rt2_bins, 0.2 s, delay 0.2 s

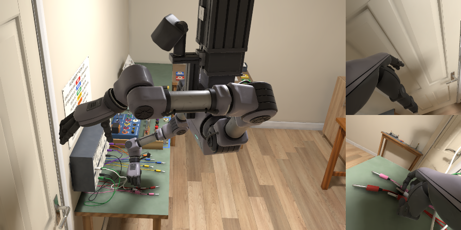R 262 -357 820, -11 23 -97, 31 93 18, 11, tips 16 28 108, 22 65 110, 5 43 74, -11 40 66, -27 37 59. L 503 367 1620, 13 -18 -98, -98 15 -16, 96, tips 15 12 123, 26 -105 124, 5 -106 125, -16 -106 122, -40 -102 103. Base. Camera 481 1174 2103, -22 -86 -47, -97 23 4

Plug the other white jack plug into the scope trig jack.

0 128 128 124 129 126 129 225 128 128 128 128 128 128 128 128 128 128 128 128 128 128 128 128 128 128 128 128 128 0 128 128 128 128 128 128 128 128 128 128 128 128 128 128 128 128 128 128
